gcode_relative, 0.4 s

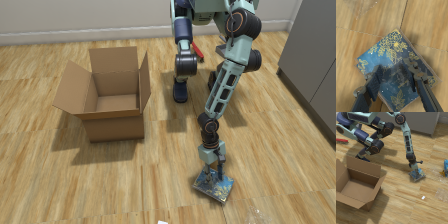R 584 -67 63, 32 17 -93, 47 -88 0, 46. Camera 1048 -328 951, -71 8 -70, 11 99 0

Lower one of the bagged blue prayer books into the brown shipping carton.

G91 G1 X-1.7 Y2.7 Z9.1 A0.1 B0.1 C-2.2 S86.0
